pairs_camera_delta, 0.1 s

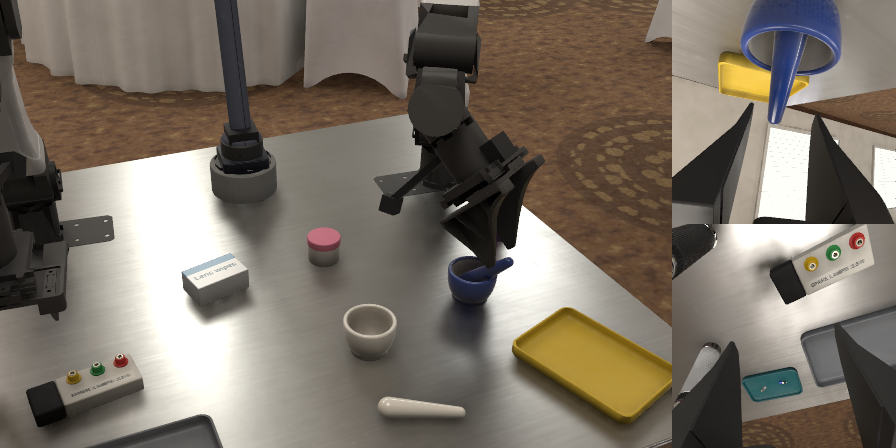R -303 86 711, 3 87 49, 96 -16 23, 75. L 190 30 898, 57 82 -1, 63 -43 65, 46. Camera 581, 1 -85 -53

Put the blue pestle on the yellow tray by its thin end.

L: position x=+6 y=+9 z=-4 rotation rx=-0.6 ry=-0.2 rz=+0.0
